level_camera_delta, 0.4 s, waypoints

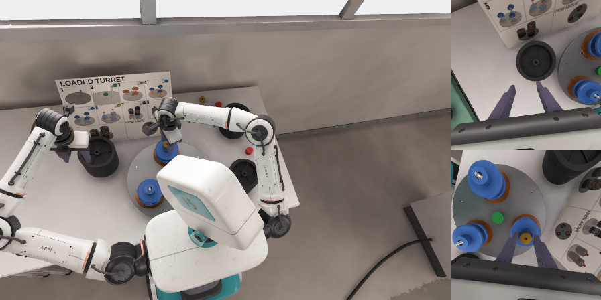R -22 1042 500, 0 100 0, -51 0 86, 42. L -323 992 389, -1 100 0, 100 1 8, 57. Base. Camera 1196, 19 89 42, 98 -20 0

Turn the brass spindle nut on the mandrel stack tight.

R500500500500399500500 L500500500 B500500500
